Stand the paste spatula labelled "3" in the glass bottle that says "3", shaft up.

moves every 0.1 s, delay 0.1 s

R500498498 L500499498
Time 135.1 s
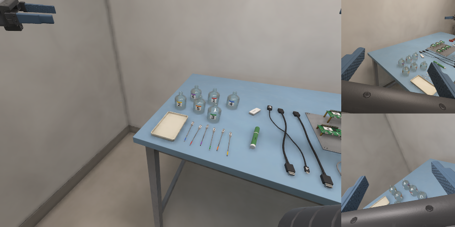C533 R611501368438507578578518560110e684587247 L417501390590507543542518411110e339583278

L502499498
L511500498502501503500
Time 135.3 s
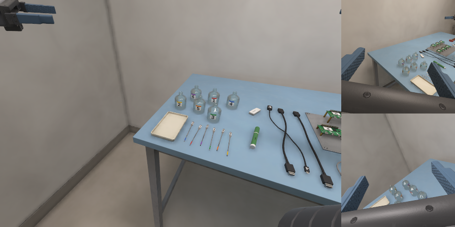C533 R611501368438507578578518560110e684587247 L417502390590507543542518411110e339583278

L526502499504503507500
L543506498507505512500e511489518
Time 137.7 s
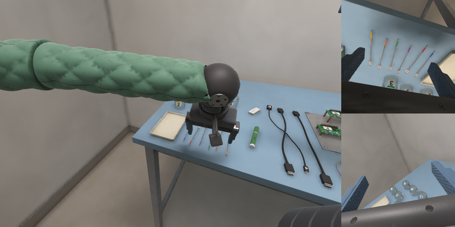C533 R610501367438507578578518560110e683587247 L533582345513593535406500535110e400519323

hold
hold
L500499499
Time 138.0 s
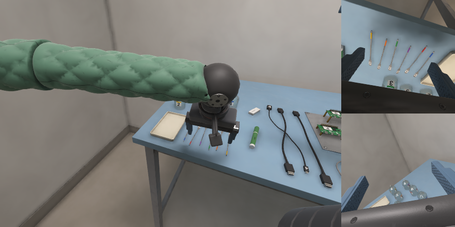C533 R610500367438507578578518560110e683587247 L533582345513593535406500534110e400520323

L500498498
hold
hold
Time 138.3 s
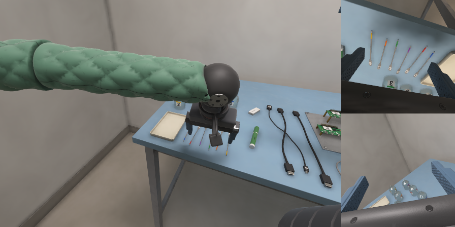C533 R610501367438507578578518560110e683587247 L533582345513593535406500534110e400520323

hold
L501503501501500500460
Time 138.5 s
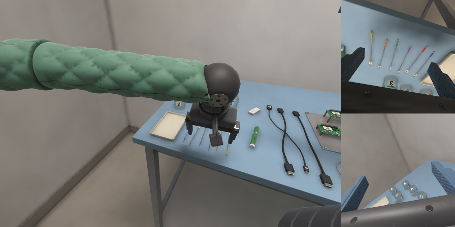C533 R610500367438507578578518560110e683587247 L533582345513593535406500534110e400519323

L503509503501501500460
L504515505500501500460
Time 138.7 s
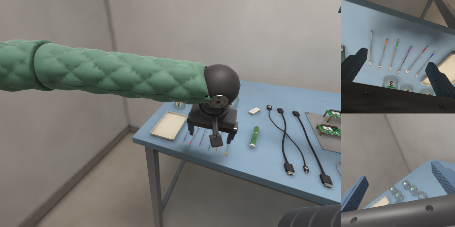C533 R610500367438507578578518560110e683587247 L533583345513593536406500535091e400520323

L505519507500500500460
L505520508501500500460
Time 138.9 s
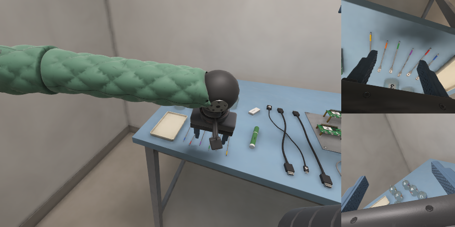C533 R610501367438507578578518560110e683587247 L534587347513593535406500535069e401522324

L505519507501501499465
L503514504
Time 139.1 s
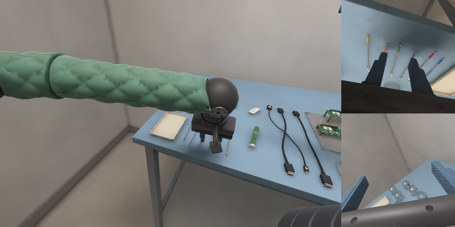C533 R610501367438507579578518560110e683587247 L535591349513592536406500535027e403525325

L501508502500500500500
L500502500
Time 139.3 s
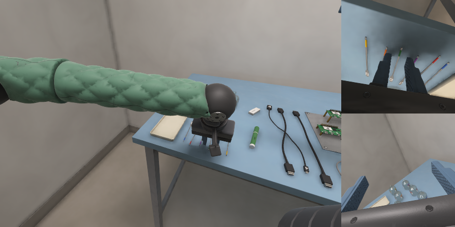C533 R610500367438507578578518560110e683587247 L536594350514592536407500536024e403527326

hold
L499499499
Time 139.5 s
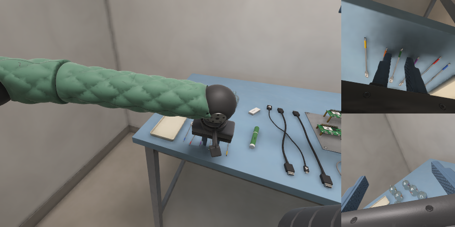C533 R610500367438507578578518560110e683587247 L536595350513592536407500536024e404528326

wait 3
L500499500500500500491
L501501502
